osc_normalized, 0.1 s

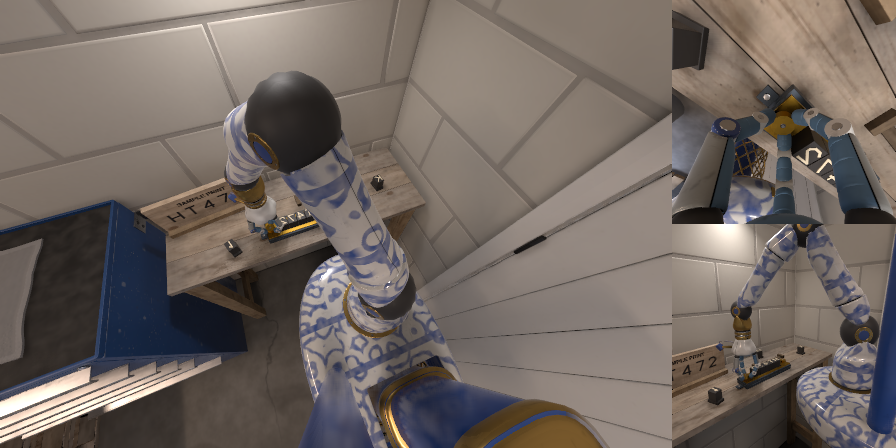R 398 204 45, 0 0 -100, 28 -96 0, 23, tips 0 -20 148, 16 10 148, -17 10 148. Base. Camera 1 128 687, 45 -17 -88, -36 -93 0

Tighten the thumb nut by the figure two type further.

[0.000, 0.000, 0.000, 0.000, 0.000, 0.000, 0.91, 0.000, 0.066, -0.031, -0.082, -0.049, -0.052, 0.082, -0.049, -0.052, 0.000, 0.000, 0.000]
